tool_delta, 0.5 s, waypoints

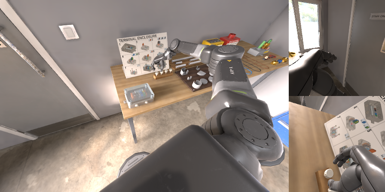R 108 467 656, 0 100 0, -92 0 40, 39, tips 15 20 124, 23 74 126, 6 74 125, -10 40 66, -21 39 59. L -535 105 -60, -32 66 68, 94 33 12, 96, tips 15 12 123, 21 -106 124, 4 -106 125, -13 -107 122, -28 -104 102. Base. Head -32 50. Camera 554, 0 78 63, 100 0 0

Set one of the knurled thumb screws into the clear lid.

R500500529500500500493t501506499i500495499m500496499r500500499l500500499 L500500500 B500500500
